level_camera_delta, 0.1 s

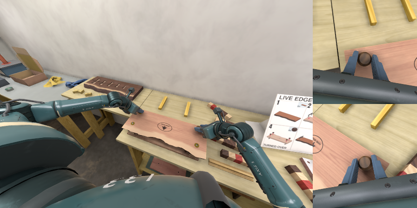R 238 475 343, -29 73 61, 91 0 42, 32. L -106 470 480, 44 77 46, 72 1 -69, 32. Base. Camera 576, 0 66 75, 100 0 0

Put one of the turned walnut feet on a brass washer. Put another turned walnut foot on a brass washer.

R500502500500500500495 L500502501500500500495 B500500500
